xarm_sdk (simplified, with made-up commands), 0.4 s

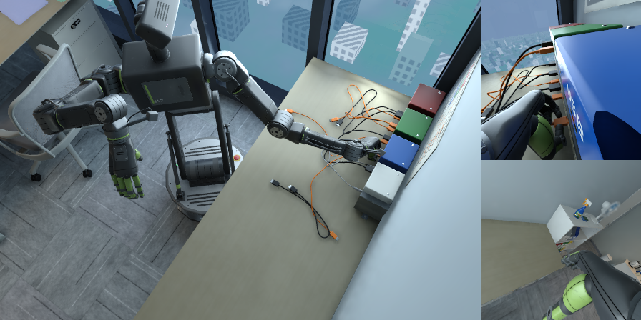R 500 -52 526, 0 0 -100, 100 0 0, 96, tips 15 -12 123, 21 106 124, 4 106 125, -13 107 122, -28 104 102. L 292 808 23, 21 44 -87, 88 -48 -3, 3, tips 13 -35 105, 18 -60 109, 6 -45 62, -10 -43 56, -22 -42 51. Base. Camera 990 278 1526, -45 -3 -89, 9 99 -8
right.set_servo_cartesian([500.2, -51.6, 525.6, -180.0, 0.0, 90.0])
right.set_gripper_position(850)
right.move_thumb(15.0, -12.0, 123.1)
right.move_index(21.1, 105.7, 124.2)
right.move_middle(4.0, 106.3, 125.3)
right.move_ring(-12.5, 106.7, 121.6)
right.move_little(-28.2, 104.4, 102.2)
left.set_servo_cartesian([292.2, 808.1, 23.0, -177.9, -29.2, 60.3])
left.set_gripper_position(29)
left.move_thumb(12.8, -34.7, 105.5)
left.move_index(18.1, -60.4, 109.4)
left.move_middle(6.5, -45.3, 62.4)
left.move_ring(-10.4, -42.8, 55.7)
left.move_little(-22.0, -41.5, 50.7)
base.move(0.0, 0.0, 0.0)

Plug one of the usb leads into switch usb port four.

right.set_servo_cartesian([502.7, -48.9, 524.8, -179.9, 0.1, 90.0])
left.set_servo_cartesian([295.3, 809.6, 22.4, -178.0, -29.5, 59.9])
left.set_gripper_position(55)
left.move_thumb(12.6, -31.2, 105.9)
left.move_index(18.6, -63.4, 109.5)
left.move_middle(6.5, -44.9, 62.6)
left.move_ring(-10.7, -42.2, 56.0)
left.move_little(-21.5, -41.1, 51.4)
base.move(0.2, 0.2, -0.1)
